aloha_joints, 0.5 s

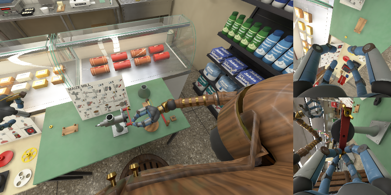R joints 73 67 -137 112 164 -39 92, 399 -45 192, -9 99 -11, -63 -14 -76, 9, tips 0 -14 178, 24 0 178, 0 14 178, -21 0 178. L joints 89 70 -79 131 -122 100 -83, 564 518 385, 37 21 -91, -35 -87 -34, 56, tips 0 38 179, 38 0 179, 0 -38 179, -38 0 179. Torso joints 468. Base. Camera 102 -23 901, 53 -19 -82, -34 -94 0
[1.560, 1.230, -1.383, 2.281, -2.129, 1.739, -1.443, 0.29, 0.000, 0.038, 0.179, 0.038, 0.000, 0.179, 0.000, -0.038, 0.179, -0.038, 0.000, 0.179, 1.271, 1.177, -2.384, 1.962, 2.857, -0.683, 1.598, 0.05, 0.000, -0.014, 0.178, 0.024, 0.000, 0.178, 0.000, 0.014, 0.178, -0.021, 0.000, 0.178, 0.468, 0.000, 0.000, 0.000]

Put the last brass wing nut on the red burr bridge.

[1.561, 1.229, -1.384, 2.282, -2.130, 1.738, -1.443, 0.29, 0.000, 0.038, 0.179, 0.038, 0.000, 0.179, 0.000, -0.038, 0.179, -0.038, 0.000, 0.179, 1.281, 1.109, -2.356, 1.871, 2.841, -0.836, 2.311, 0.00, 0.002, -0.007, 0.174, 0.008, 0.003, 0.170, 0.002, 0.000, 0.170, -0.011, -0.001, 0.173, 0.468, 0.000, 0.000, 0.000]
